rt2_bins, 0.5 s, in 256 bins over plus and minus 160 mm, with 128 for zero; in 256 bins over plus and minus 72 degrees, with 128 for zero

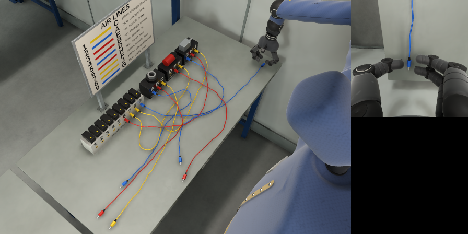R 563 -869 911, 1 0 -100, 100 3 1, 23, tips 0 -24 159, 15 22 160, -15 22 160. Base. Camera 125 410 2230, 36 -42 -83, -76 -65 0

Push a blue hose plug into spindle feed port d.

0 128 123 111 128 128 128 216 128 128 128 128 128 128 128 128 128 128 128 128
